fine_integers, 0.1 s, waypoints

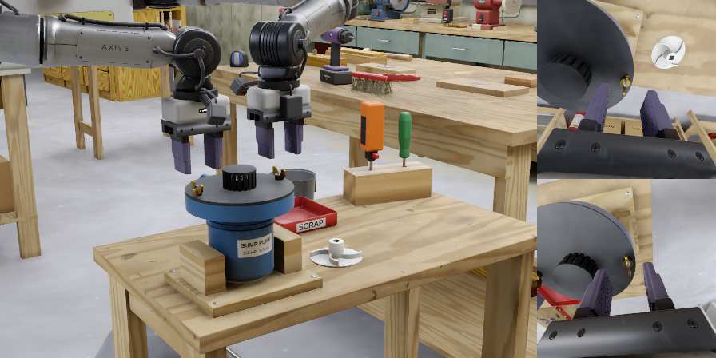R 532 61 227, 0 -1 -100, 2 -100 1, 42. L 528 216 228, 0 0 -100, 0 100 0, 43. Base. Camera 1582 -454 526, -82 50 -27, 53 85 -2
53169,6061,22673,31351,370,-34,4219,52809,21614,22767,65,31371,57,4259,0,0,0

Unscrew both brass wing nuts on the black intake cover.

52972,5893,19427,31364,569,-23,4219,52691,21412,19504,-83,31370,61,4259,17,3,1
